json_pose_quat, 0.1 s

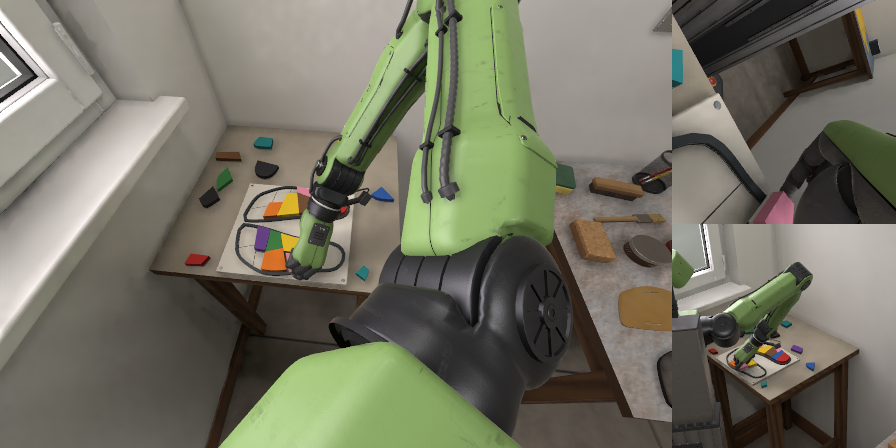R 332 -197 39, 45 27 -85, -64 77 -10, 22, tips 14 21 124, 15 73 126, 7 44 70, -10 40 63. Base. Head -49 56. Camera 97 -54 568, 37 -43 -82, -75 -66 0
{"arm": {"position": [0.332, -0.197, 0.039], "rotation": [0.269, -0.339, 0.900, 0.048], "gripper": 0.022, "thumb": [0.014, 0.021, 0.124], "index": [0.015, 0.073, 0.126], "middle": [0.007, 0.044, 0.070], "ring": [-0.010, 0.040, 0.063]}, "base": [0.000, 0.000, 0.000], "head": [-0.851, 0.969]}

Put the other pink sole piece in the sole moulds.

{"arm": {"position": [0.335, -0.197, 0.040], "rotation": [0.273, -0.335, 0.901, 0.049], "gripper": 0.008, "thumb": [0.014, 0.024, 0.124], "index": [0.015, 0.070, 0.125]}}
